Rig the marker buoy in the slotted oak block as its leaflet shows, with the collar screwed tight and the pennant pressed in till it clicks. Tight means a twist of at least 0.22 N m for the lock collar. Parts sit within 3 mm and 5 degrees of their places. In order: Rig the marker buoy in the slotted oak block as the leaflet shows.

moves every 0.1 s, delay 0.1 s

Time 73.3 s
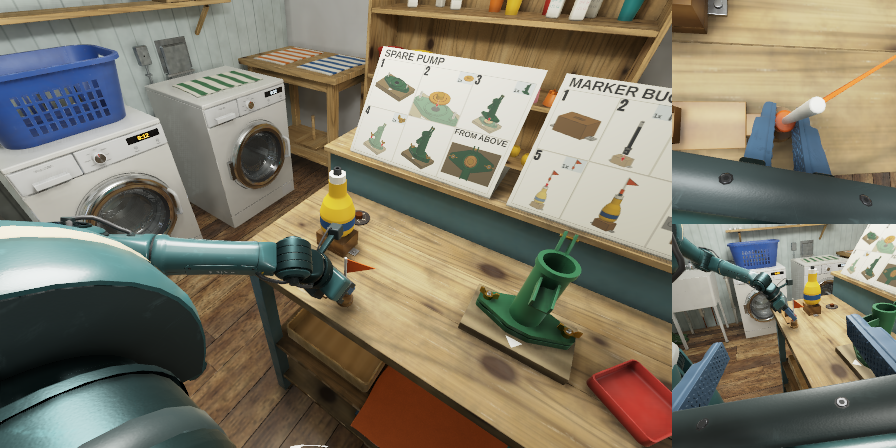C539 R593567247437507577576485564110e576599164 L507633365544581539568499426017e414568324 E536540

L501470507499502500500
L501467512499505500500
L502464520500508500500
L502462527500509500500
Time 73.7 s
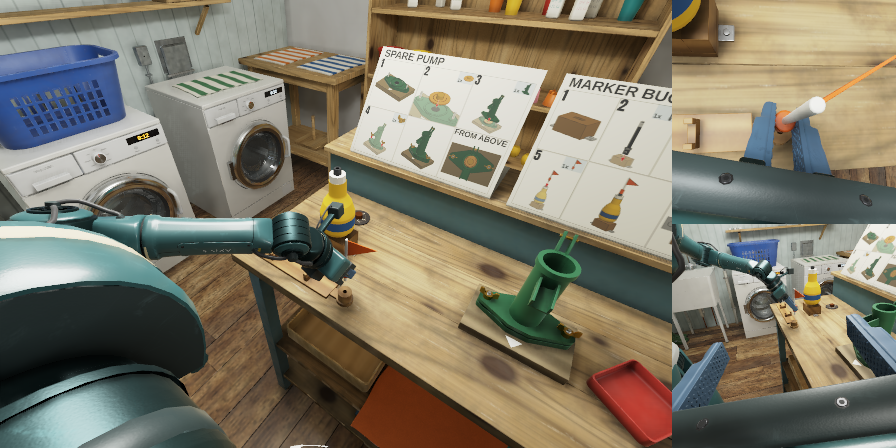C539 R593567247437507577576485564110e576599164 L508620369545581536564499423017e413562326 E536540

L502460530500510500500
L502460530500511500500
L502460531500511500500
L502461531500511500500
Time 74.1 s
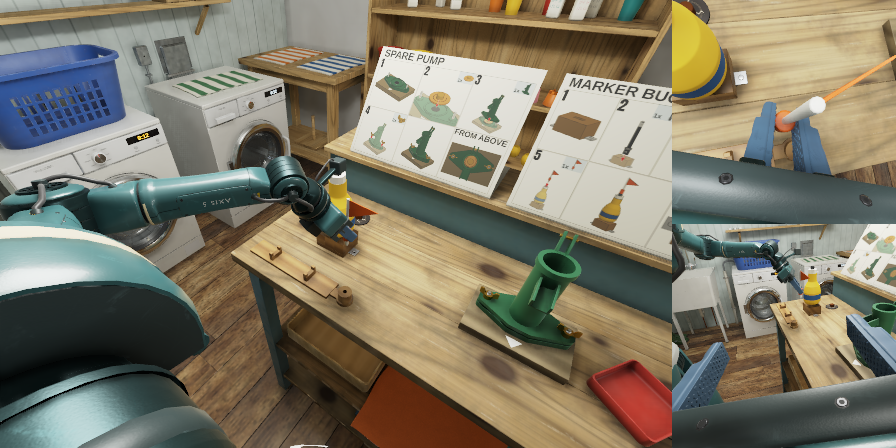C539 R593567247437507577576485564110e576599164 L508603381551581529551499414017e415557330 E536540

L501462532501511500500
L498463533501511500500
L496464534500511500500
L495465535500511500500
